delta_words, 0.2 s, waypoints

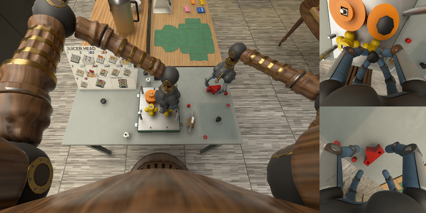R 387 806 559, 0 100 0, -10 0 99, 104, tips 0 -62 179, 61 0 179, 0 62 179, -62 0 179. L 38 764 375, -1 100 0, 47 0 88, 32, tips 0 26 179, 24 -5 178, -5 -26 178, -27 4 178. Base. Head 0 64. Camera 896, 0 90 43, 100 0 0

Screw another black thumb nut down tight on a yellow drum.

R right 0 tipaway 0 close 1t500501500i501500500m500500500r500500500 L up 2 cw 25 close 17t500487494i483511492m509518491r517491492 B500500500 E498500
